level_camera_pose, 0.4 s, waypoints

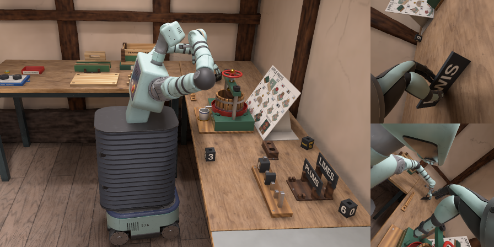R 62 543 1778, 2 95 32, 3 -32 95, 81, tips 12 -10 103, 17 88 105, 3 90 106. L 236 857 2363, 18 96 21, -75 0 66, 34, tips 13 -16 105, 18 -62 105, 4 -63 106. Base. Camera 1689, 1 47 88, 100 -3 0
R515636694502595532503468595081t500500500i500500500m500500500 L559714841518596521425500566034t500500500i500500500m500500500 B500500500

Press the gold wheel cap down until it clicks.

R515636695i500501500 L559714841518596520424500565019t500492500i500507500m500509499
